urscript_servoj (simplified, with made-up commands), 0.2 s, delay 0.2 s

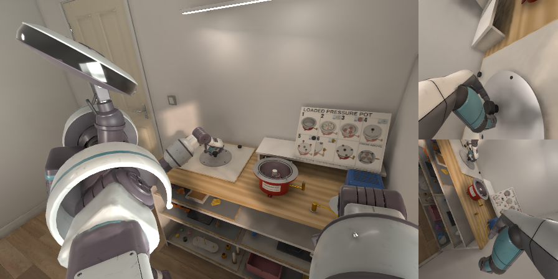R joints 46 103 -36 128 86 -34 -28, 545 -452 1138, 37 -27 -89, 58 81 -1, 34, tips 21 21 153, 21 96 155, 9 54 93. L joints 22 27 7 107 10 -74 -17, 659 508 875, 6 46 -88, -99 13 0, 21, tips 22 -28 153, 23 -85 155, 8 -54 93. Torso joints 527. Base. Camera 76 -598 1640, 39 79 -46, 87 -49 -10
right: servoj([0.7972, 1.8012, -0.6357, 2.2313, 1.5087, -0.6010, -0.4966])
right: rq_move(182)
right: set_thumb([0.021, 0.021, 0.153])
right: set_index([0.021, 0.096, 0.155])
right: set_middle([0.009, 0.054, 0.093])
left: servoj([0.3903, 0.4741, 0.1274, 1.8696, 0.1743, -1.2925, -0.2984])
left: rq_move(209)
left: set_thumb([0.022, -0.028, 0.153])
left: set_index([0.023, -0.085, 0.155])
left: set_middle([0.008, -0.054, 0.093])
set_torso([0.527])
set_base([0.000, 0.000, 0.0000])

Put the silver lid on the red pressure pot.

right: set_middle([0.009, 0.055, 0.092])
left: rq_move(253)
left: set_thumb([0.025, -0.067, 0.140])
left: set_index([0.030, -0.047, 0.140])
left: set_middle([0.008, -0.053, 0.089])
set_base([0.000, 0.000, 0.0001])
